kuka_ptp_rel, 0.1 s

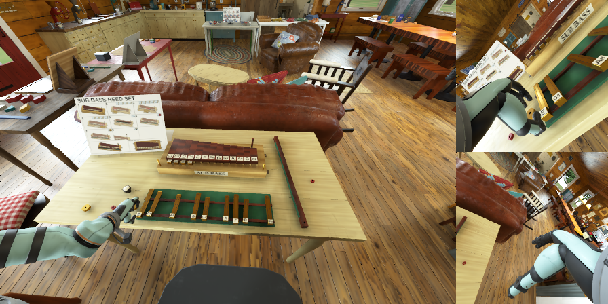R joints 103 100 -70 99 -130 108 -165, 451 -453 1309, 0 0 -100, 88 -48 0, 81, tips 13 -10 103, 18 89 104, 3 90 105. L joints 22 88 -76 125 -9 -54 130, 338 373 847, 22 1 -98, -97 -6 -22, 15, tips 14 -20 90, 14 -59 91, 5 -36 63. Torso joints 320. Base. Camera 102 5 1450, 69 4 -72, 6 -100 0

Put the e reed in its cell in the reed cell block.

R: PTP_REL {A1 0.20, A2 -0.08, A3 0.03, A4 -0.16, A5 -0.11, A6 0.26, A7 -0.22}
L: PTP_REL {A1 1.36, A2 -1.02, A3 -2.39, A4 -1.01, A5 -1.16, A6 -0.62, A7 1.48}
L: GRIP(15.2)
SET_torso({t1 -1.2})
